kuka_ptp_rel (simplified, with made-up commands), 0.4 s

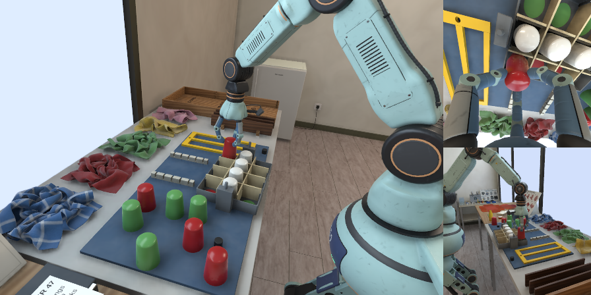R joints 30 29 100 6 44 -107, 421 -255 922, 0 0 -100, 30 95 0, 39, tips 0 -27 146, 24 14 146, -24 14 146. Torso joints 271. Base. Camera 265 562 1331, 20 -86 -47, -96 -26 8

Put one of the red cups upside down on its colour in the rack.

PTP_REL {A1 -0.20, A2 3.32, A3 0.95, A4 0.80, A5 -4.59, A6 -0.69}
GRIP(24.2)
